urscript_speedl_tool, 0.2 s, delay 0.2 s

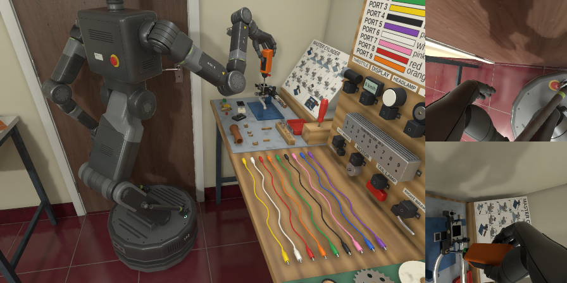R 252 371 1330, 35 87 -34, 66 3 75, 36, tips 16 20 124, 22 71 126, 4 71 125, -12 71 121, -28 66 109. L -613 952 1264, 38 83 -40, 71 -54 -44, 96, tips 15 12 123, 21 -106 124, 4 -106 125, -13 -107 122, -28 -104 102. Base. Camera 1484, 0 54 84, 100 0 0

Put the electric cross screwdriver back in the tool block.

speedl(in_tool([0.001, 0.000, 0.002, 0.00, 0.00, 0.00]), a=5) # right
rq_move(201) # right
set_thumb([0.000, 0.000, 0.000]) # right
set_index([0.000, 0.000, 0.000]) # right
set_middle([0.000, 0.000, 0.000]) # right
set_ring([0.000, 0.000, 0.000]) # right
set_little([0.000, 0.000, 0.000]) # right
speedl(in_tool([0.000, 0.000, 0.000, 0.00, 0.00, 0.00]), a=5) # left
rq_move(0) # left
set_thumb([0.000, 0.000, 0.000]) # left
set_index([0.000, 0.000, 0.000]) # left
set_middle([0.000, 0.000, 0.000]) # left
set_ring([0.000, 0.000, 0.000]) # left
set_little([0.000, 0.000, 0.000]) # left
set_base([0.000, 0.000, 0.00])
